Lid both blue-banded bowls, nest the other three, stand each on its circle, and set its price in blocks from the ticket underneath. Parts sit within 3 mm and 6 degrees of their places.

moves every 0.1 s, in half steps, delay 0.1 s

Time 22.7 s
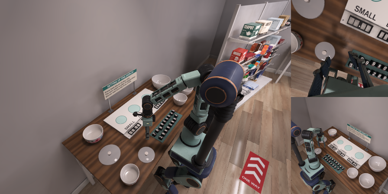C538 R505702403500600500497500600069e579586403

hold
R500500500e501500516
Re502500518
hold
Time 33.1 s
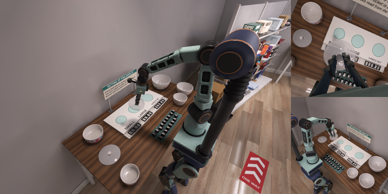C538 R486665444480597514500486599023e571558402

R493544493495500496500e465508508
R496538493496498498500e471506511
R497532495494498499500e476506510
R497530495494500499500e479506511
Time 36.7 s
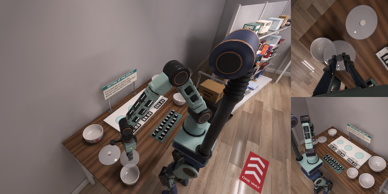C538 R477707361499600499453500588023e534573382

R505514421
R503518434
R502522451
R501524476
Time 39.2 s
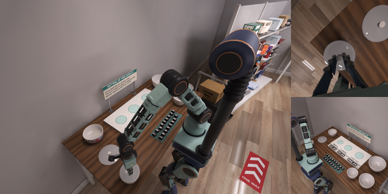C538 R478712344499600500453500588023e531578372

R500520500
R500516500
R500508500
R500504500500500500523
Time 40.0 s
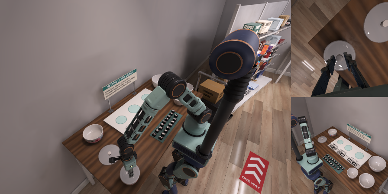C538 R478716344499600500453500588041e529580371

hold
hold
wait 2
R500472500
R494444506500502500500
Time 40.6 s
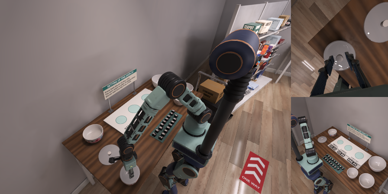C538 R478716344499600500453500588046e529581371

R471446533497508507500
R444474561497516514500
R426498577495522518500e493498526
R423514580495522518500
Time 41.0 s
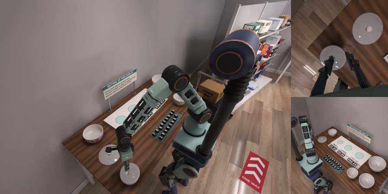C538 R469707353492600498460498592046e532576376

R427524579495520518500
R425528580496522519500
R425530580496522519500
R429530575495520518500
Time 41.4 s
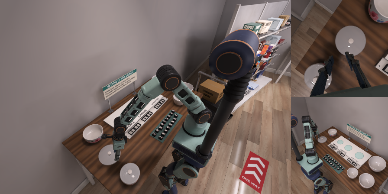C538 R452712370479598496476498597046e526579383

R445532559495516515500
R463532540498512511500
R483522518
hold
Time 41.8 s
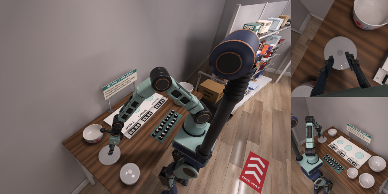C538 R442719382470595496487500599046e519584389

hold
hold
R493520497
R486538497
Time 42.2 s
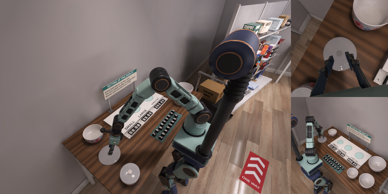C538 R441719382469595496487500599046e518585389

R485544498
R487536499499500503468
R493522500
R497510499500500500500
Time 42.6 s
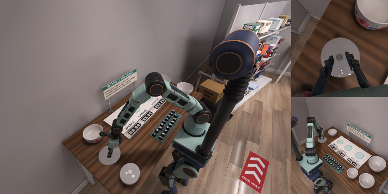C538 R438728381468595496487500599042e513591389

hold
hold
hold
hold
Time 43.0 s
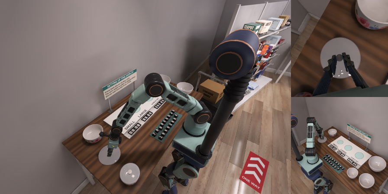C538 R438728381469595496487500599023e512592389

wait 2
R497472502
R487440506500502500500
R469418515500506500500
R450414522500510500500
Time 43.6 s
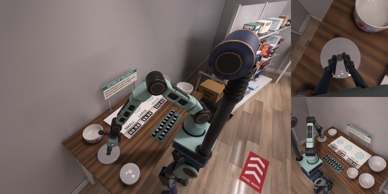C538 R437722382469595496488500599023e515589389

R433426528500514500500
R421442536500516500500
R410468540500516500500
R405488541501518502500
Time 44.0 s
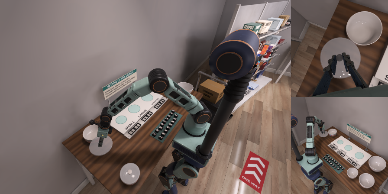C538 R423706388469595499497500600023e515588390

R416496536501516502500
R435496529499512503500
R465496515499508503500
hold
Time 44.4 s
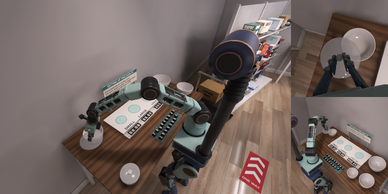C538 R406704396470595503509500600023e506600391

R499498498
hold
hold
hold
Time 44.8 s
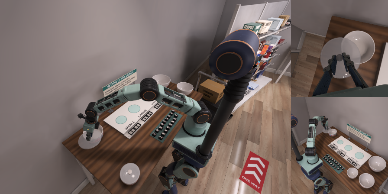C538 R404703396469595504510500599023e505601391

R495502527
R490506556
R489508576
R490508577
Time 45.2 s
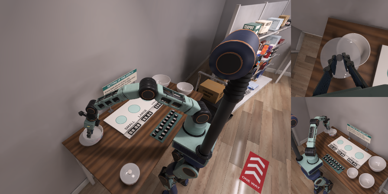C538 R403704404469595504510500599023e504602395

R492512569
R492518555
R495522529501500502500
R498522508
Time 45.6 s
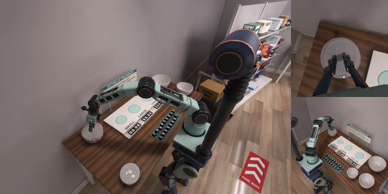C538 R401707418469595504510500599023e502606404

R502520499
R500520500
R500520500
R502520499
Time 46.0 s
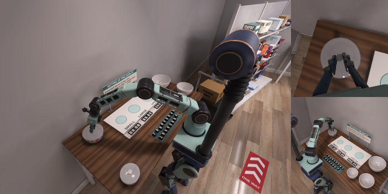C538 R401712418468595504510499599023e501608404

R504528500
R506538498
R507548500
R509556499
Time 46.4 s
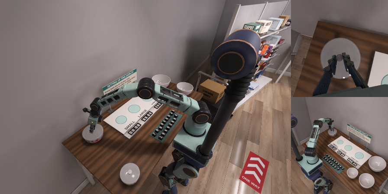C538 R401712418466594504510499599023e501608404

R509558499
R509554499
R504534500
R502512499
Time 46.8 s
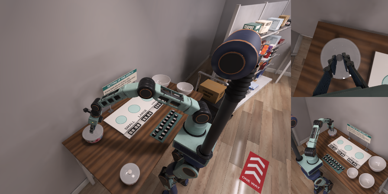C538 R401712418465594504510499599023e501608404

R500490500e498502494
R500470500e501492494
R500468500e505486497
R500482500
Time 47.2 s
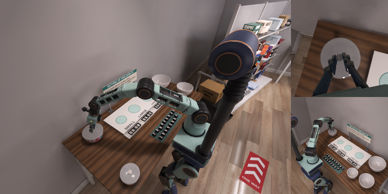C538 R401709418469595504510499599023e502607403

hold
R498494501
hold
hold
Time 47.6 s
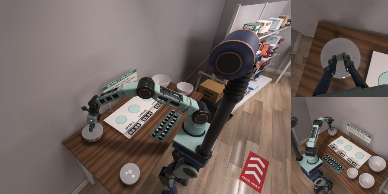C538 R401708418469595504510499599023e502606403

hold
R502508499
R502518499
R500520500
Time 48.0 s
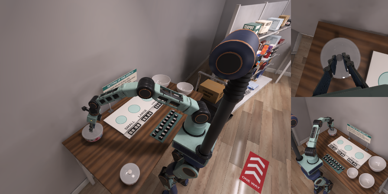C538 R401709418468595504510499599023e502607403

R500516500
hold
R502502499500500500523
R502504499
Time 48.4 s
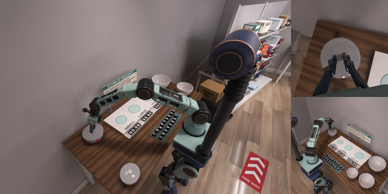C538 R401712418468595504510499599023e501608403

hold
hold
R500506500
hold
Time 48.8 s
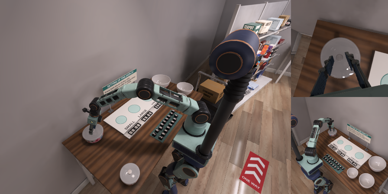C538 R401712418468595504510499599046e501608403

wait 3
R513480506
R530456514500504500505
R551454536501510502500
R570474558503516501509
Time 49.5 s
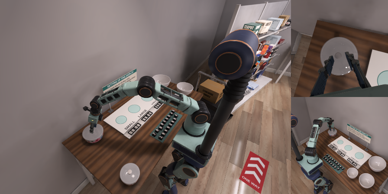C538 R404707420468595504512499599047e504603404

R576492572503520501500
R577500574504520502506
R577502574504520502500
R577502574503520501505
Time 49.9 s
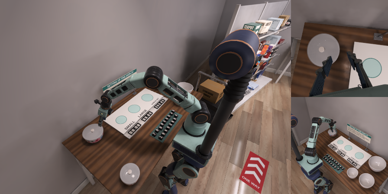C538 R420704434467594511525498597062e513590406

R579502576503518501500
R576502575503518501506
R577502574504520502500
R576502572504520502505
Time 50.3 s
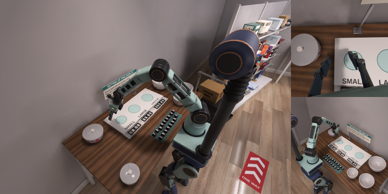C538 R437705451467593517539497592072e520583411

R576502572503520501500
R576502575501520502506
R576504575501518502500
R577504574504518502505
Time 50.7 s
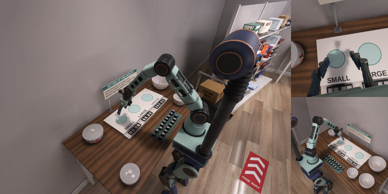C538 R454705467468592524552496585083e527578417

R576502572504520502500
R577502574503520501506
R579502576503520501500
R579502576504520502505
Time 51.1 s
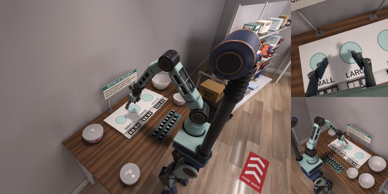C538 R471706484470591530564496577093e533576424

R576502575504520502500
R577504574504520502506
R576504572504520502500
R577502574502520503506
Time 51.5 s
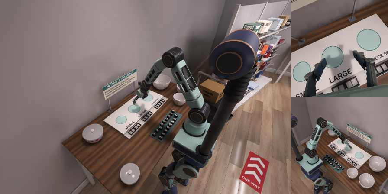C538 R488706501473589536575495566104e539575432

R577502574501518502500
R577502574503518501505
R577502574504520502500
R576502572504520502505
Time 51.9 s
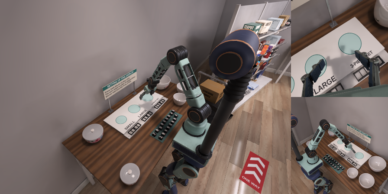C538 R505707517478588541584496554115e547576442

R580502575504520502500
R576504572502520503506
R575502573502520503500
R577502574504520502506
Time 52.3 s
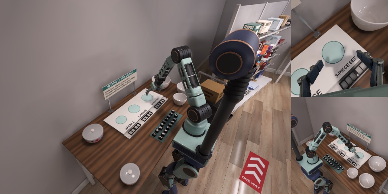C538 R522707534482587546591497541125e554578451

R577502574504518502500
R576502572504518502505
R575504571504518502500
R568504563504518502500
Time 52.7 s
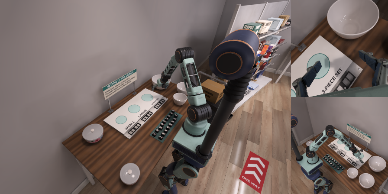C538 R539708550487586550596498527135e561582459

R559502555504516502500
R544500543503512501500
R525500524
hold
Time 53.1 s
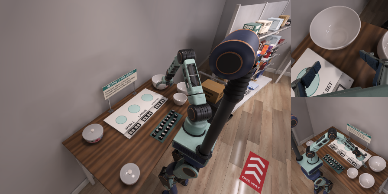C538 R552708563492585553599500516135e566587465

hold
hold
hold
R498522511510500501500
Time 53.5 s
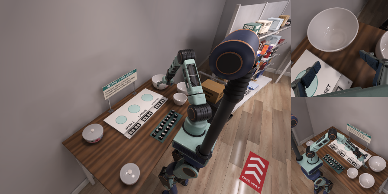C538 R553708564492584553599499515135e566587465

R494546525519500504500
R493564533527500505500
R495568536531500504500e537566555
R493568538531500504500
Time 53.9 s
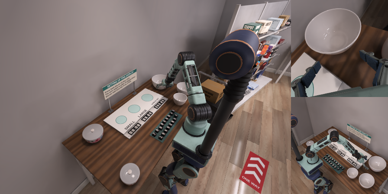C538 R552717568491577563599499515135e569594471

R495564541529500505500
R491544541522500505500
R492524543512500504500
R492508540
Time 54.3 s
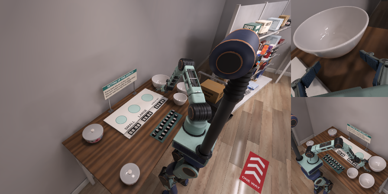C538 R550730577489563577599499515135e574610482

R494504535
R497500521
hold
hold
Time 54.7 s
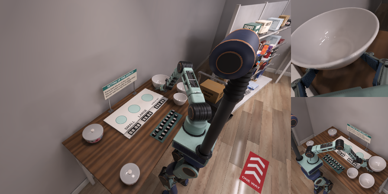C538 R549731584488561578599500515135e573615484

hold
R498482511510500501500
R494464525521500503500
R495452536528500503500
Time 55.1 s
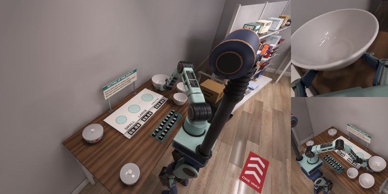C538 R549730585488559580599500515135e574615484

R495450541531500504500
R496454543529500505500
R494462544527500505500
R495466541524500504500
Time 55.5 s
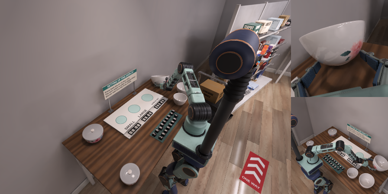C538 R547720593486540590599500516136e575619485

R495472534518500503500
R498482520510500501500
hold
hold
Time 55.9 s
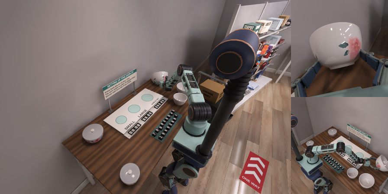C538 R546713601485527595599500516136e575623486

hold
R503516482490500499500
R505532464480500498500
R508542452473500495500
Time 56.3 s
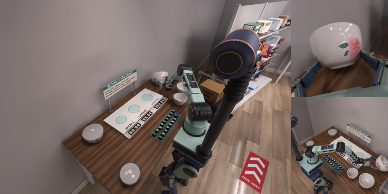C538 R547714599485530594599500516136e575622486

R506544454471500495500
R506550456467500497500
R505546464469500496500
R505536473476500496500
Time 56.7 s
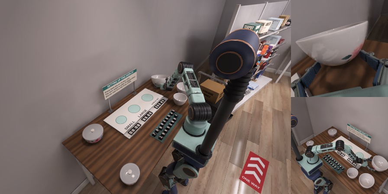C538 R548724589486549586599500516136e575617484

R503524482485500498500
R501512490492500498500
hold
hold
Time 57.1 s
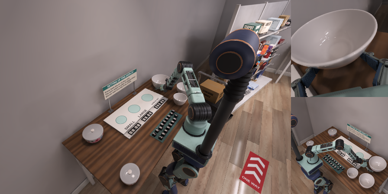C538 R549730585488560579599500516135e573615484

hold
hold
hold
R505488473e512478493
R507470448e516452480
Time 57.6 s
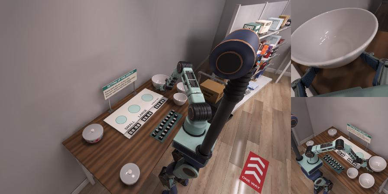C538 R549731585488561578599499516135e573615484

R507442439
R504424446499498498500
R502408466498496497500
R500404488497494495490
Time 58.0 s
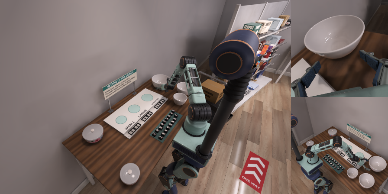C538 R550719573488561578599499516135e575601477

R496416500494490490500
R489432502489484486479
R487454501486478481500
R488472500486476478484
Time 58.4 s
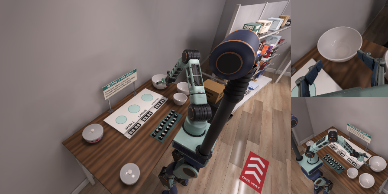C538 R550701571486566574597493524119e574587466

R488484500486476478500
R488492500484476479482
R488496500484474479500
R488498500484474479482
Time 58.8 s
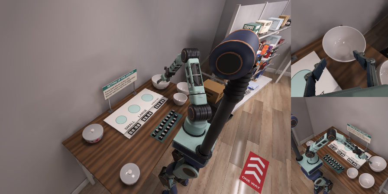C538 R547697571485576564588481543097e571585464

R488498500486476478500
R487498501486476478482
R487498501486476478500
R490498499484476479482
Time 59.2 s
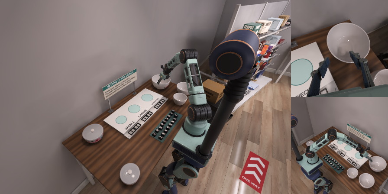C538 R544696571488585552574473561074e569587465

R490496499484476479500
R488496500486474478483
R487498501486474478500
R488498500486476478483
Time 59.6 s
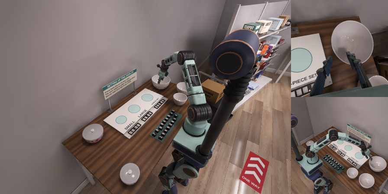C538 R542696571494591540556470577050e567591468

R490498499486476478500
R487500499486476481487
R488508500488480484500
R494516502491484486500
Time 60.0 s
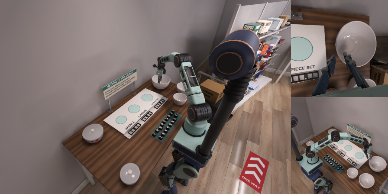C538 R540695571503596529535471589028e562597472

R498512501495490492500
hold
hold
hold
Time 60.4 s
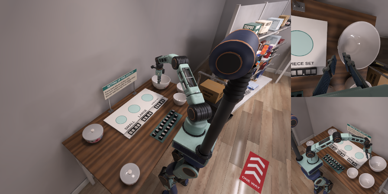C538 R539697571507596525527474593026e560602475

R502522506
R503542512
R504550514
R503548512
